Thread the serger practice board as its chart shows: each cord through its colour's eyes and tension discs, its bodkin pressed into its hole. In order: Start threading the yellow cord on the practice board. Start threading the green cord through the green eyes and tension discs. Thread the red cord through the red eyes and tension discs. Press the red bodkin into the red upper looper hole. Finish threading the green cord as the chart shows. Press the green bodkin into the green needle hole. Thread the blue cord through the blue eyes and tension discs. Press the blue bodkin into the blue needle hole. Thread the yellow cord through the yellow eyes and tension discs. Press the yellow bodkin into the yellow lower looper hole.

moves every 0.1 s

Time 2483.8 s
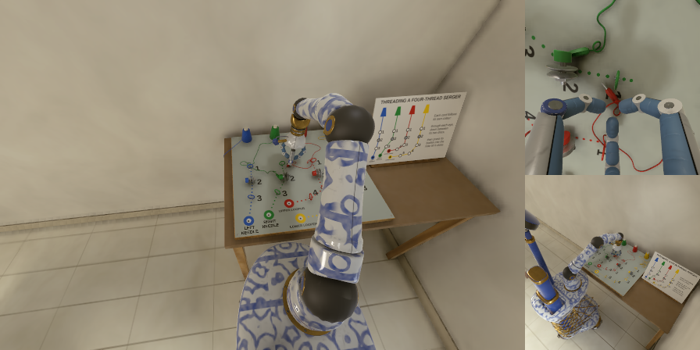C551 R533662397492599490525512596022t500481633i516509633m484509633e545567330 E494551

R500501504491512505500
R500501503490512504500
R500502503490512504500
R500503503490511504500
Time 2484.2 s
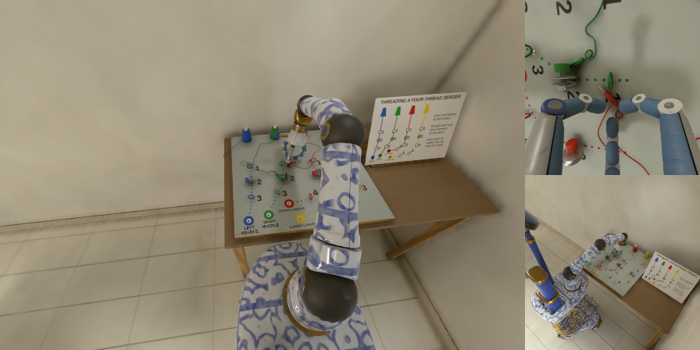C551 R532663398483596478541528587022t500481633i516509633m484509633e546576335 E494551

R500503503489511503500
R499503504489511502500
R499503503490510502500
R500502502494507502500
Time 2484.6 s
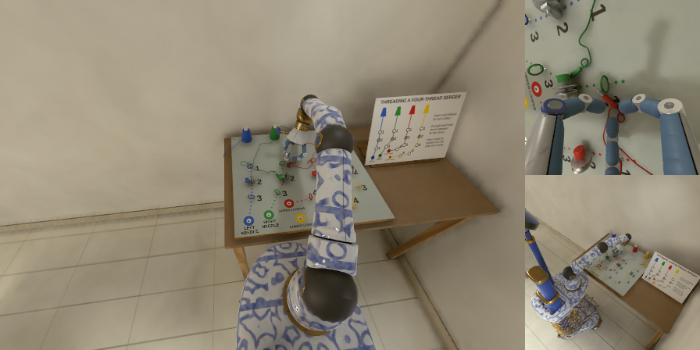C551 R532663399475591466553542574022t500481633i516509633m484509633e546588341 E494551

hold
hold
R499502495500501500500
R498505490500502500500
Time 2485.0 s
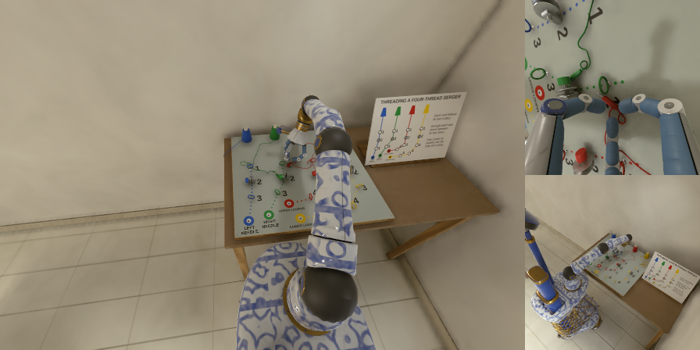C551 R532664399473590466555544571022t500481633i516509633m484509633e547589341 E494551

R497508488500502500500
R497510490
R498511493
R499510495
